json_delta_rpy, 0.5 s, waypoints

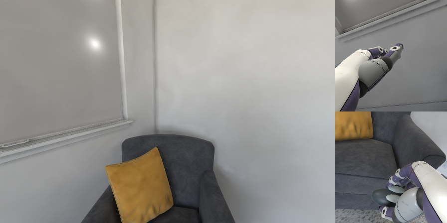R 272 -131 689, 45 17 -88, 70 -68 22, 33, tips 15 22 124, 21 69 125, 4 70 125, -13 66 122, -28 81 109. L 521 440 972, 54 10 -83, -56 -70 -45, 17, tips 69 -88 86, 30 -116 117, 6 -124 124, -19 -116 119, -43 -99 102. Base. Head -20 12. Camera 138 -32 1444, 92 -33 -20, -33 -94 0

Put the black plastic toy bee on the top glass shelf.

{"right": {"position": {"x": 0.0, "y": 0.2, "z": 0.1}, "grip": 0.19, "thumb": {"thumb_x": 0.9, "thumb_y": 21.1, "thumb_z": -5.8}, "index": {"index_x": -0.7, "index_y": -10.4, "index_z": -2.3}, "middle": {"middle_x": 0.7, "middle_y": -5.9, "middle_z": -1.3}, "ring": {"ring_x": 0.3, "ring_y": -2.6, "ring_z": -0.7}, "little": {"little_x": 0.1, "little_y": -0.2, "little_z": 0.0}}, "left": {"position": {"x": -0.1, "y": 0.3, "z": -0.2}, "grip": 0.17, "index": {"index_x": 0.3, "index_y": 0.5, "index_z": 0.2}, "middle": {"middle_x": 0.0, "middle_y": -0.2, "middle_z": -0.1}, "ring": {"ring_x": 0.0, "ring_y": -0.2, "ring_z": -0.1}, "little": {"little_x": 0.0, "little_y": 0.4, "little_z": -0.3}}, "base": {"forward": -138.0, "left": -86.0, "turn_left": -1.2}, "head": {"pan": -0.1, "tilt": 0.1}}
